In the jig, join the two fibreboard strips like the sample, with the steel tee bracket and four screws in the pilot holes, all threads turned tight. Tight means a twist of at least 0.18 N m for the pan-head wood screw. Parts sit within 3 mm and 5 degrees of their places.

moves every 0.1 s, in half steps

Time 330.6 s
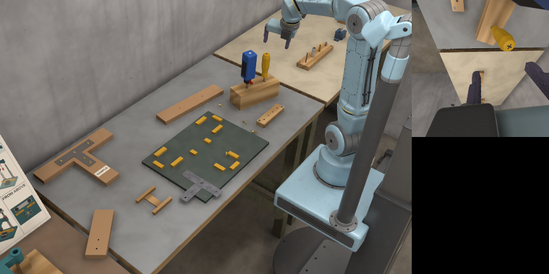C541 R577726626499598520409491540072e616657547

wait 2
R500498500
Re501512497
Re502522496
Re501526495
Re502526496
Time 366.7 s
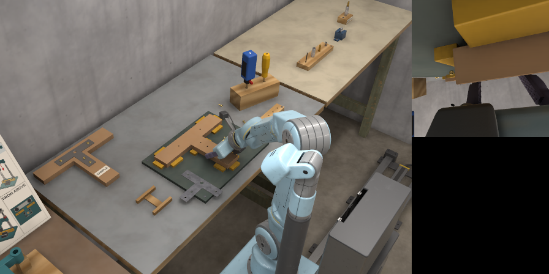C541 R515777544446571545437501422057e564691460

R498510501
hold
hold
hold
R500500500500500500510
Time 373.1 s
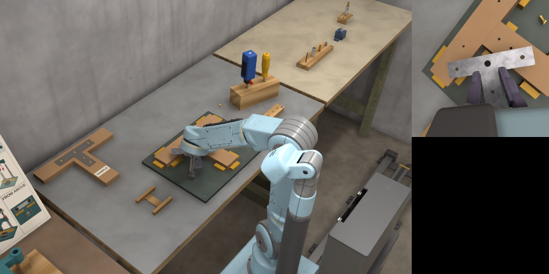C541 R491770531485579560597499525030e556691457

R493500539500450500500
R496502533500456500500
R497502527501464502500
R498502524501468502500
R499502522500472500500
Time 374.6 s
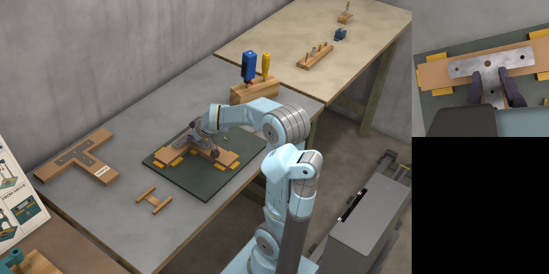C541 R490773550453579540564499577030e553692471

hold
hold
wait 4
R502502499501498502500
R503506498
R503506498
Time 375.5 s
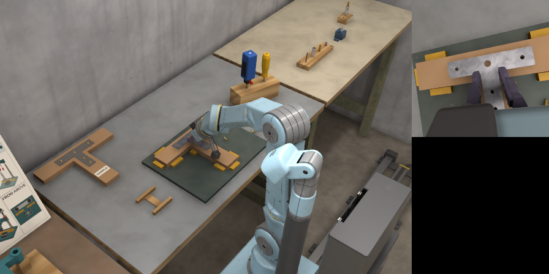C541 R490774549452578540563499578030e553692471

R502504499
hold
hold
R500500500
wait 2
R500500500500500500510
hold
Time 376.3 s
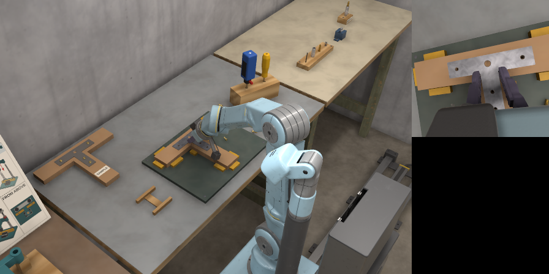C541 R490774549452578540563499578034e553692471

R499500498
hold
hold
R499500498
hold
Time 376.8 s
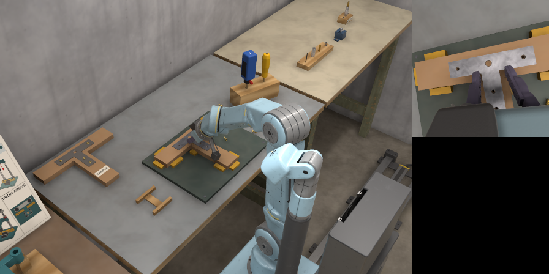C541 R490774549452578540563499578040e553692471

hold
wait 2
R504488500
R514478501499504498500
R538474506496518498500
R558478513493530495477
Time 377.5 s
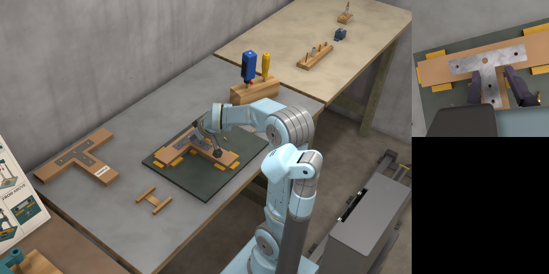C541 R494771549455579541567500574040e555691468

R575486517489542493500
R583496519488550491500
R586512522488554491500
R585524523486554492500
R561530518489538493500
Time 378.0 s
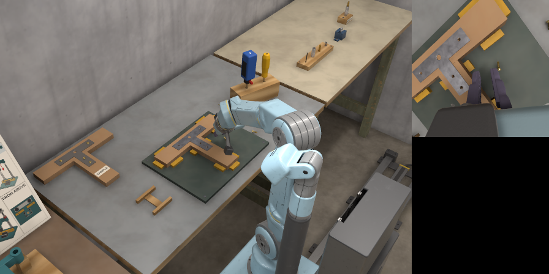C541 R516771554480586546593501537017e558691465

R532526511495518496500
R512518505
R504510502
hold
hold
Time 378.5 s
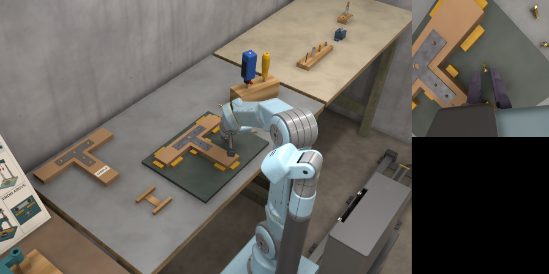C541 R520775555486588546596500530017e557691467

hold
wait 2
R501506502500492500500
R502512503499486498500
R503514505499486498500
R502512503500488500500
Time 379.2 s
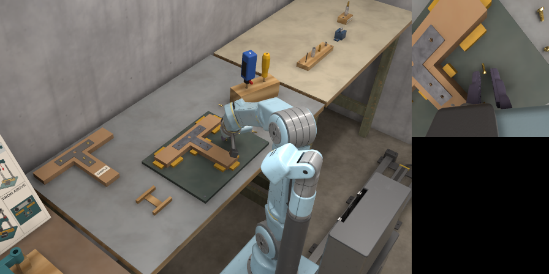C541 R521777556483588544593499537017e556691469

R504510502
R501508502
R498506501
R500504500
hold
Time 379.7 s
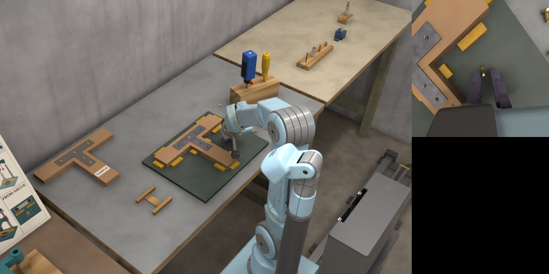C541 R521779556481588544592500540017e556691470

hold
R501500502500500500483
hold
hold
hold
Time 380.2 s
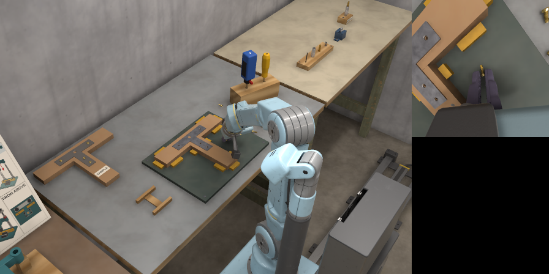C541 R521779556481588544592500540008e556691470

hold
hold
R499488498
R496476498498502501500
R485464495492512509500
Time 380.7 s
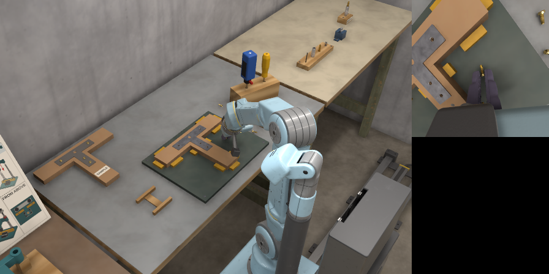C541 R520776556481588543593501538008e557691469

R473460493482526517500
R466466490473540525500
R463478489467546531500
R461484488463550533500
R461488488462550531500
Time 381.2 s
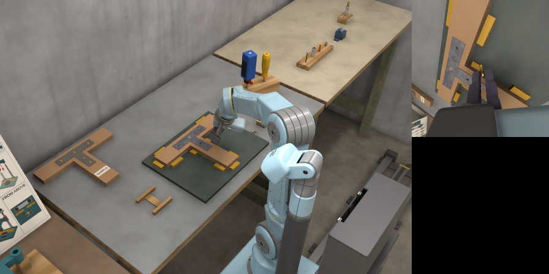C541 R511769553471592528595531495008e556691469

R461492488462550531500
R461494488461550532500
R463496489460548530500
R462498490455548531500
R462498487455546531500
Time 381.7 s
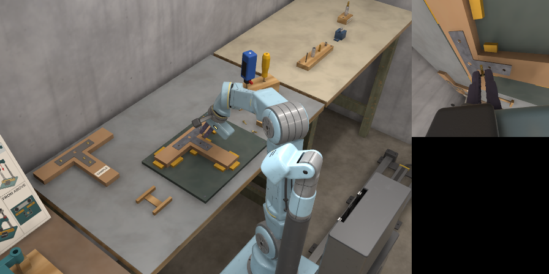C541 R501768551455588512571544445008e553692475

R462498487456546528500
R462500487454546529500
R463500489454544529500
R463502489452542528500
R462506487452540528500
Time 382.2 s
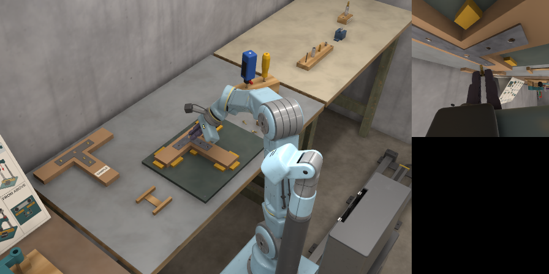C541 R490768547432573500524521405008e551693479

R460508486453538527500
R460508486457534522500
R465512488471520514500
R478512490490508506500
R487510494
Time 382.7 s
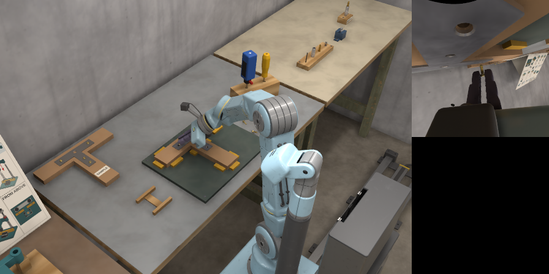C541 R481770545421562498501498400008e548694483

R494504497
hold
hold
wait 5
R501504502499500503500
R499506503500500504500
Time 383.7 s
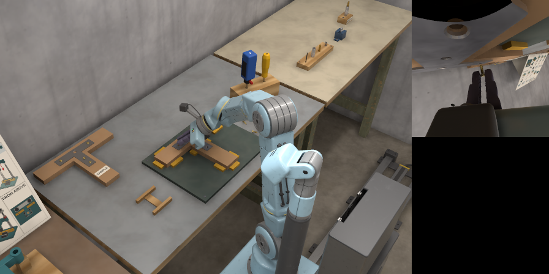C541 R481771544421561498502498400008e547694484

hold
hold
hold
R500502500
R502502499
hold
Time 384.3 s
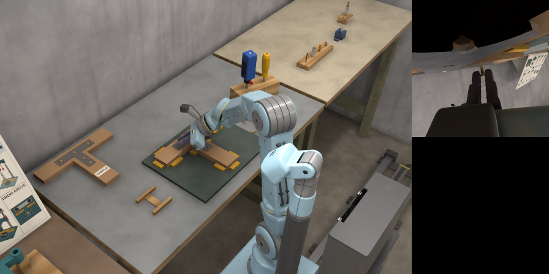C541 R481772545420560498502499400008e547694484

hold
hold
R498500501500498500500
R498500501500496500500
R500500500
hold
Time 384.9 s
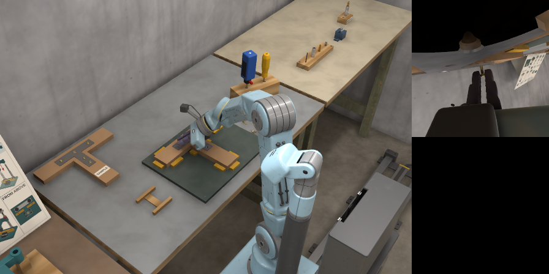C541 R481772545420560496503499400008e547694485

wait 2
R500502500
R500504500
R500506500
hold
R500502500
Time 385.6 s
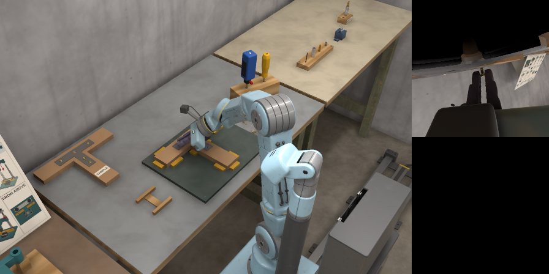C541 R481773545420560496503499400008e547695485

hold
hold
R500500500500500500510
R500502500500500500508
R501502502
R499500503
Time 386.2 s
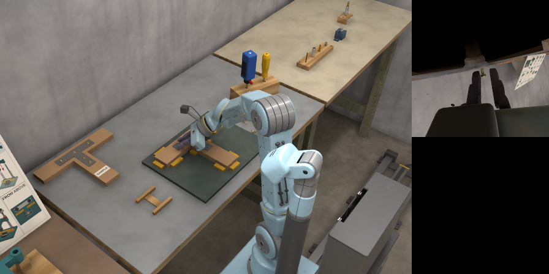C541 R481773545420560496503499400016e547695486

hold
R500500500
hold
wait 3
R501488502
R508476507500502500500
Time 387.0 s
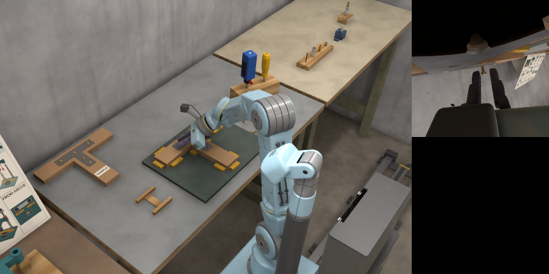C541 R481771545420560497503499400016e547695485

R535474524500508500500
R560480544500518500500
R583488560501534497500
R596494567500546493500
R602498568499552494500
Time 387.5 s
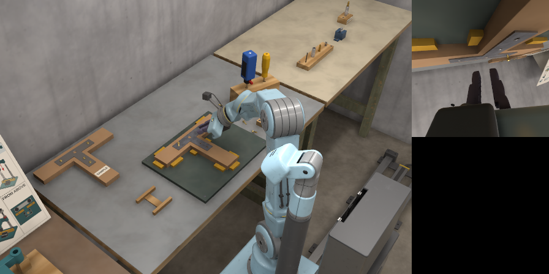C541 R499767557423562515480499402016e552693481

R604502572499556494500
R604504572499556494500
R606506571498556492500
R605514573498556492500
R599522572497554495500
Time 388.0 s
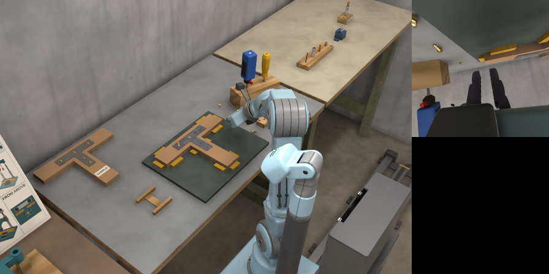C541 R530770577447567551430500428016e555693480

R578532563498542497500
R555538551498526497500
R530536536498514497500
R514526520
R502516508
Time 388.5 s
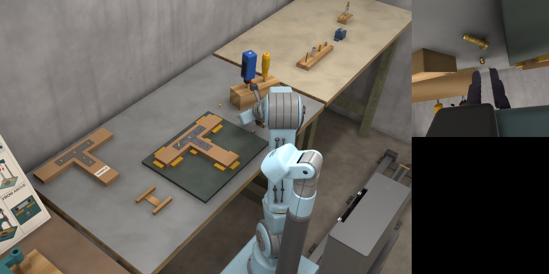C541 R541778587458569559419500442016e554695490

R500510504
hold
hold
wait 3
R497508499
R493516500502502499500
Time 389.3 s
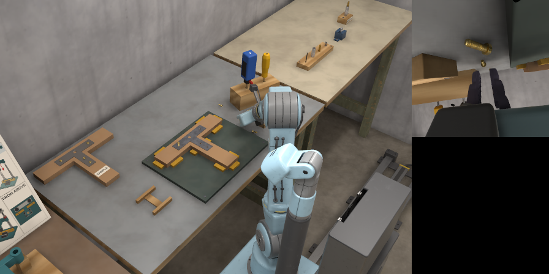C541 R541779587458569559419500442016e553696492

R494516501
R497512502
R498508501
R496504500
hold
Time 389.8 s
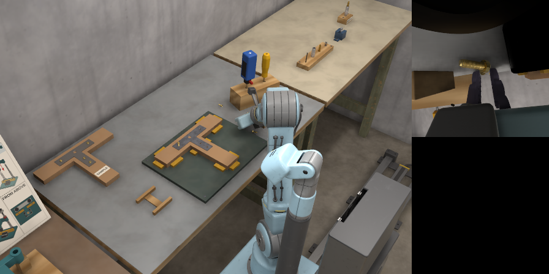C541 R540782587459569560418501443016e553696494

hold
R500500500500500500484
hold
hold
hold
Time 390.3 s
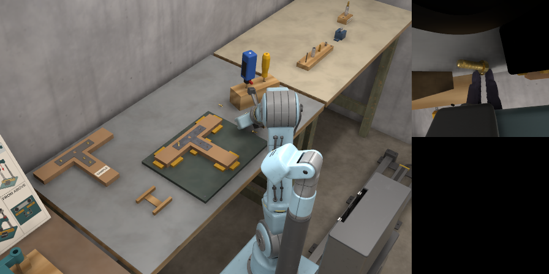C541 R540782587459569560418501443008e552696494

hold
hold
R500488500
R498474497500496500500
R484466481500478500500
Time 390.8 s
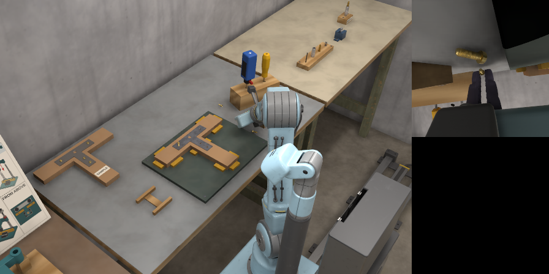C541 R540779587458569559419501442008e553696492

R471468466500456500500
R465476456498438501500
R462486450498430501500
R461492449500426500500
R462496446500424500500
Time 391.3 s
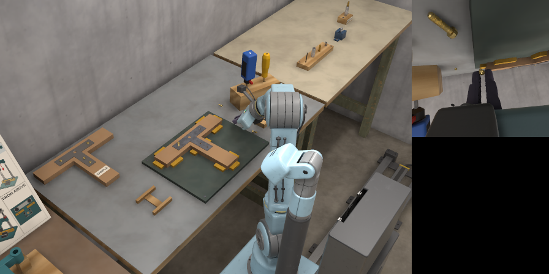C541 R530774576434569528462501408008e555696492

R463502445498424501500e505512536
R463504445498424501500
R465508444498424501500
R467512447498432501500
R474518459500454500500
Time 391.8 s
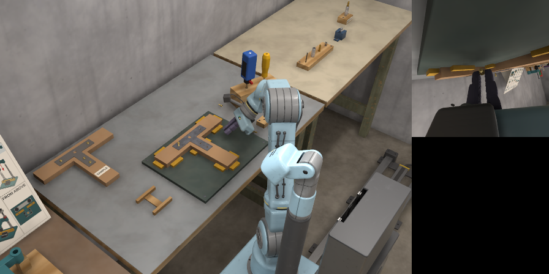C541 R520775561431569480528500404008e555699501

R482520473500478500500
R491516484
R498512497
R500506500
hold
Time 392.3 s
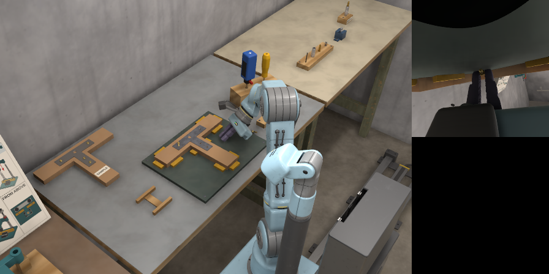C541 R518779558433569473537500407008e554700503

R500500500
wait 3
R500500500500500500510
R500500500500500500508
hold
hold
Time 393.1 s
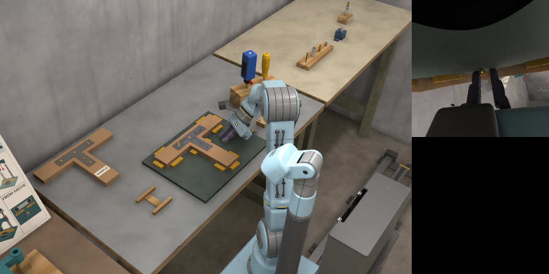C541 R518779558433569473537500407016e554700503

hold
R499500503
hold
hold
hold
R500488500501498497500
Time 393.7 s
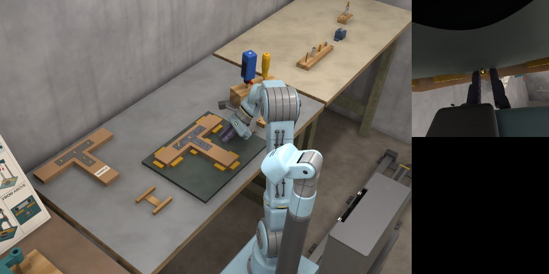C541 R518779558433570473537500407016e554700503

R500476500504498491500
R500476500513500471500
R499482498521502453500
R499486498526502441500
R501488502525502439500
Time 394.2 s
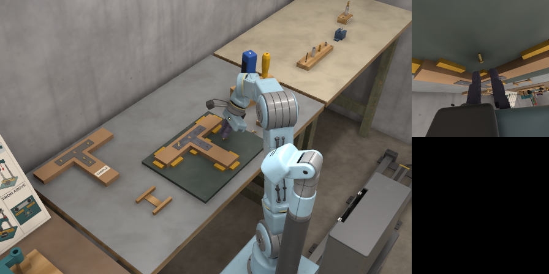C541 R518774558464592486537500407016e550696492

R500490504527500438500
R502494503528500440500
R502500503527502438500
R504506502525502439500
R502512503525502444500
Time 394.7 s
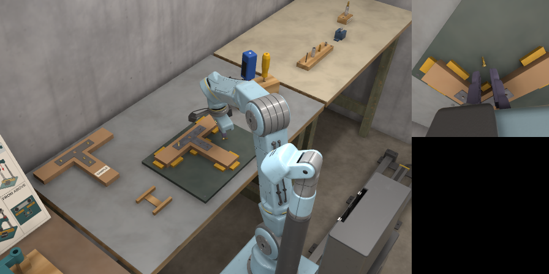C541 R518773559520598508536500407016e543695486

R503512501524502449500
R501512502516502460500
R501510502509500476500
R503506501503500489500
R503504501
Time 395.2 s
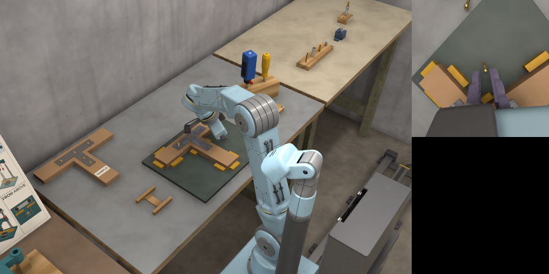C541 R519775559544588517535500406016e536697488

hold
hold
hold
R500500500502500499500
hold
R499500498500500500500
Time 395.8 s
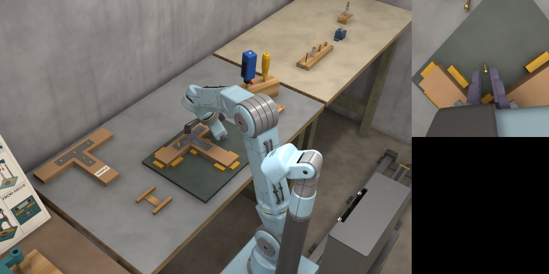C541 R519776559544588517535501406016e536697488

hold
hold
R503508498500498500500
R504516495500496500500
R505518497
R503514498
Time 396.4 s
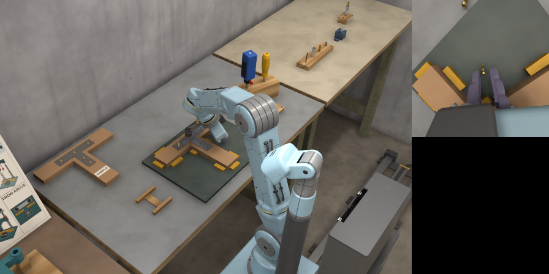C541 R519778558544588518537501407016e536697488

R503508501
R502504499
hold
hold
R500500500500500500484
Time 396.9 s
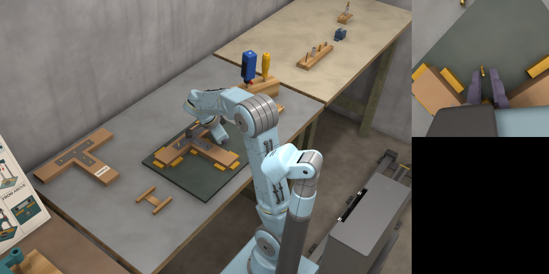C541 R520779558544588518537501407016e536697488

hold
hold
hold
hold
hold
R500490500
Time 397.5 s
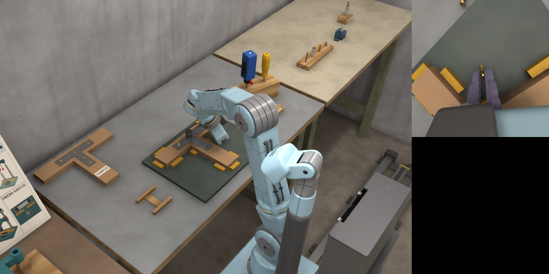C541 R520779558544588518537501407008e536697488

R498476501497500502500
R492464502493504516500
R487462505487510533500
R482466508481514548500
R474474511480516558500
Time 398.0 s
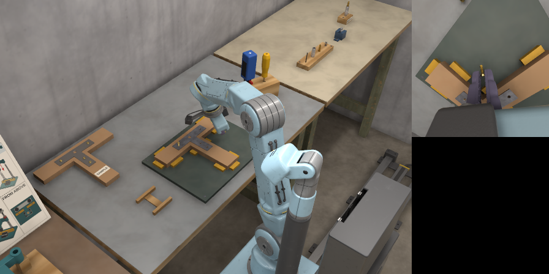C541 R517771559524597508531500405008e541696487

R468480512479516563500
R466486513481516567500
R464494514484516565500
R466496513486518564500
R466500513487518565500
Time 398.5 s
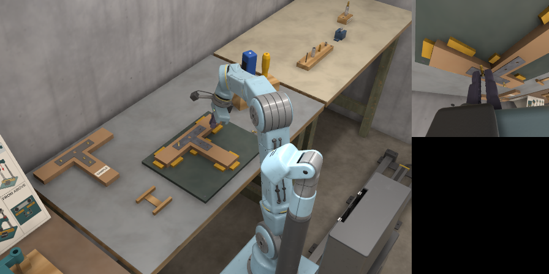C541 R508768563465594494516500401008e547696491

R467502515490516566500
R468506512493516564500
R469510511494516557500
R476514510497510539500
R482516508498506520500
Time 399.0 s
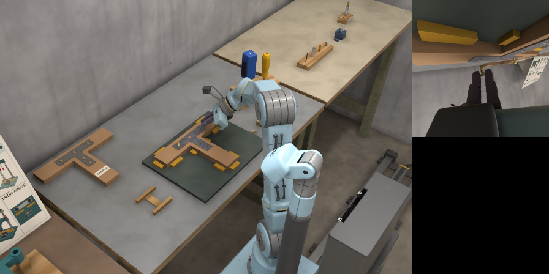C541 R500769567423563498502500400008e550698497

R489512502
R496506500499500503500
R497502499
hold
hold
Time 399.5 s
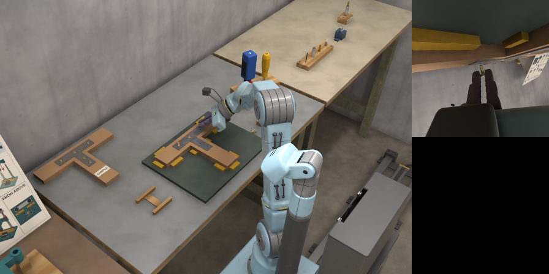C541 R499771567420561499502500400008e549698499

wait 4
R502502499
hold
R503504501
hold
R500504500
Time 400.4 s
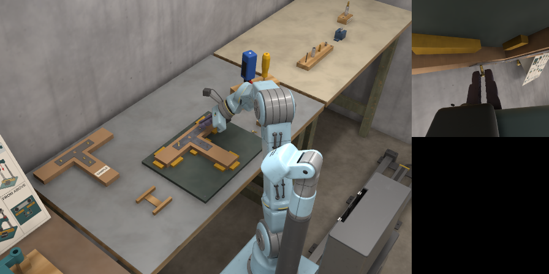C541 R499771567420561499502500400008e550698499

hold
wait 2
R500502500
R500504500
R500506500
hold
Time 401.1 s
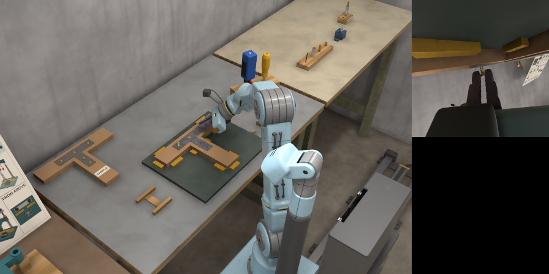C541 R499772567420561499502500400008e549699499

R500504500
hold
hold
R500500500500500500510
R500500500500500500508
R501500502
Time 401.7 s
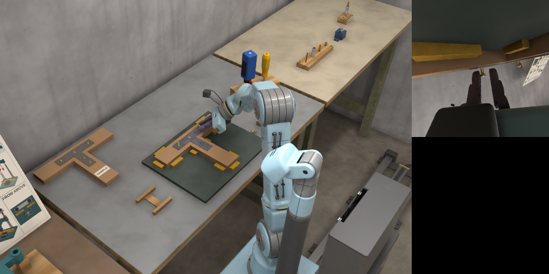C541 R499773567420561499501500400017e549699500

R499500503
hold
hold
hold
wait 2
R503488501
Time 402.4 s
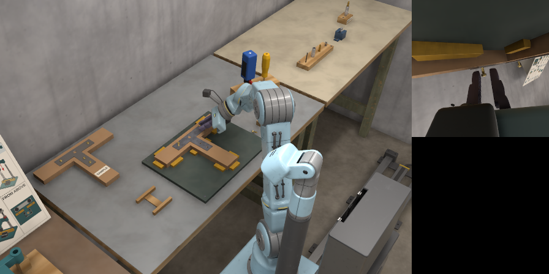C541 R499773567420561499502500400016e549699500

R508476502501500497500
R534476503498500489500
R564480507497498479497
R592486511496500461500
R607494512493502444500
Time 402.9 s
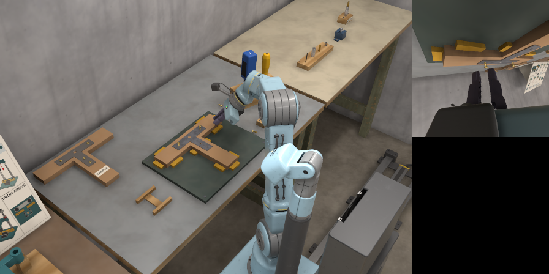C541 R515767569436576496501496400013e552697496

R611500512495506436500
R612506514499508434500
R609514513502510436500
R605526513505512437500
R579536509506512450500
